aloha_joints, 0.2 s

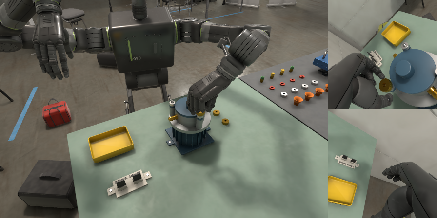R joints 135 58 -77 111 -86 101 -127, 435 -249 1129, 0 0 -100, 100 0 0, 96, tips 15 -12 123, 21 106 124, 4 106 125, -13 107 122, -28 104 102. L joints 109 36 -81 75 120 -81 -47, 560 128 982, 0 0 -100, -4 100 0, 20, tips 15 -22 125, 15 -72 125, 6 -43 74, -10 -40 66, -22 -39 60. Torso joints 176. Base. Camera 1037 -51 1417, -76 10 -65, 17 98 -5
[1.901, 0.634, -1.406, 1.302, 2.096, -1.406, -0.814, 0.21, 0.015, -0.022, 0.125, 0.015, -0.072, 0.125, 0.006, -0.043, 0.074, -0.010, -0.040, 0.066, -0.022, -0.039, 0.060, 2.365, 1.010, -1.342, 1.939, -1.508, 1.770, -2.209, 1.00, 0.015, -0.012, 0.123, 0.021, 0.106, 0.124, 0.004, 0.106, 0.125, -0.013, 0.107, 0.122, -0.028, 0.104, 0.102, 0.176, 0.000, 0.000, 0.000]

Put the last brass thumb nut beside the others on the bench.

[1.882, 0.488, -1.370, 1.052, 2.178, -1.681, -1.236, 0.21, 0.014, -0.023, 0.125, 0.015, -0.070, 0.125, 0.006, -0.043, 0.073, -0.010, -0.040, 0.065, -0.021, -0.039, 0.060, 2.364, 1.010, -1.342, 1.940, -1.507, 1.770, -2.208, 1.00, 0.015, -0.012, 0.123, 0.021, 0.106, 0.124, 0.004, 0.106, 0.125, -0.013, 0.107, 0.122, -0.028, 0.104, 0.102, 0.177, 0.000, 0.000, 0.000]
